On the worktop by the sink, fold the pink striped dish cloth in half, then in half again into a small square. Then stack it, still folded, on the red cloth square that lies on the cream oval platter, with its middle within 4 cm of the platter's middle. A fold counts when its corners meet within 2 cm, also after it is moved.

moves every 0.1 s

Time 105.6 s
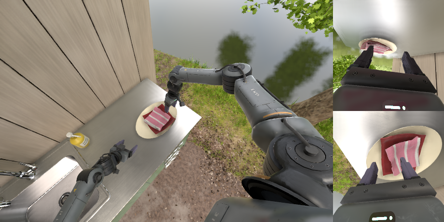C560 R509698367488599489431484429069e567594339 L445700306526571566407500537080e417618194

R524485478 L499491477
R515491485 L499494486
R507497492
L500500499
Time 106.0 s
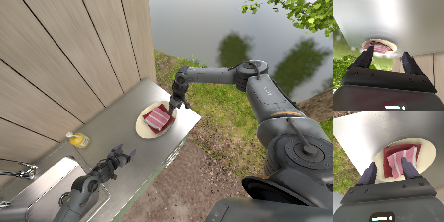C560 R515695362488599488431483429070e579591338 L445698300526571566407500537080e413617187

L500500500
hold
hold
hold
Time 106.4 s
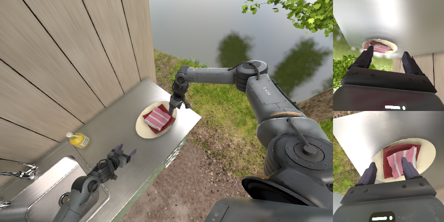C560 R515695362488599488431483429070e579591338 L445698300526571566407500537080e413617187

hold
hold
hold
hold
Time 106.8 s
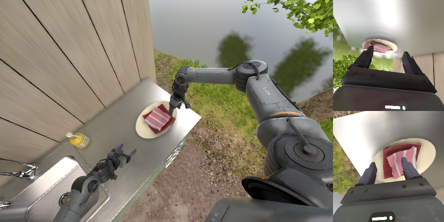C560 R515695362488599488431483429070e579591338 L445698300526571566407500537080e413617187

done
